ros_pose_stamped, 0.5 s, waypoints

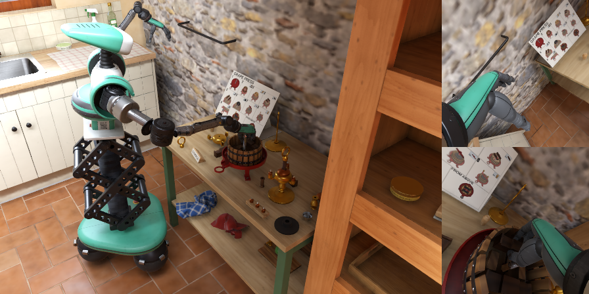R 664 -303 870, 23 2 -97, 95 20 23, 12, tips 16 27 124, 15 63 125, 6 45 63, -10 42 56, -22 42 51. L 377 461 1192, 0 0 -100, -100 0 0, 96, tips 15 12 123, 21 -106 124, 4 -106 125, -13 -107 122, -28 -104 102. Base. Camera 40 -1794 1889, 25 80 -55, 95 -31 -1
right_pose: {position: {x: 0.6639, y: -0.3030, z: 0.8696}, orientation: {x: 0.629, y: 0.769, z: 0.080, w: 0.084}}
right_gripper: {position: 0.0119}
right_thumb: {thumb_x: 0.0157, thumb_y: 0.0273, thumb_z: 0.1239}
right_index: {index_x: 0.0154, index_y: 0.0633, index_z: 0.1250}
right_middle: {middle_x: 0.0064, middle_y: 0.0453, middle_z: 0.0625}
right_ring: {ring_x: -0.0104, ring_y: 0.0424, ring_z: 0.0560}
right_little: {little_x: -0.0216, little_y: 0.0416, little_z: 0.0508}
left_pose: {position: {x: 0.3772, y: 0.4613, z: 1.1923}, orientation: {x: 0.707, y: -0.707, z: 0.000, w: 0.001}}
left_gripper: {position: 0.0960}
left_thumb: {thumb_x: 0.0150, thumb_y: 0.0120, thumb_z: 0.1231}
left_index: {index_x: 0.0211, index_y: -0.1057, index_z: 0.1242}
left_middle: {middle_x: 0.0040, middle_y: -0.1062, middle_z: 0.1253}
left_ring: {ring_x: -0.0126, ring_y: -0.1069, ring_z: 0.1215}
left_little: {little_x: -0.0282, little_y: -0.1044, little_z: 0.1022}
base: {forward: 0.0000, left: 0.0000, turn_left: 0.000}

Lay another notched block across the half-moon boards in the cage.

right_pose: {position: {x: 0.6634, y: -0.3028, z: 0.8496}, orientation: {x: 0.629, y: 0.769, z: 0.080, w: 0.083}}
right_gripper: {position: 0.0000}
right_thumb: {thumb_x: 0.0163, thumb_y: 0.0462, thumb_z: 0.1180}
right_index: {index_x: 0.0182, index_y: 0.0461, index_z: 0.1190}
right_middle: {middle_x: 0.0064, middle_y: 0.0445, middle_z: 0.0631}
right_ring: {ring_x: -0.0106, ring_y: 0.0427, ring_z: 0.0556}
right_little: {little_x: -0.0207, little_y: 0.0408, little_z: 0.0517}
left_pose: {position: {x: 0.3771, y: 0.4614, z: 1.1923}, orientation: {x: 0.707, y: -0.707, z: 0.000, w: 0.001}}
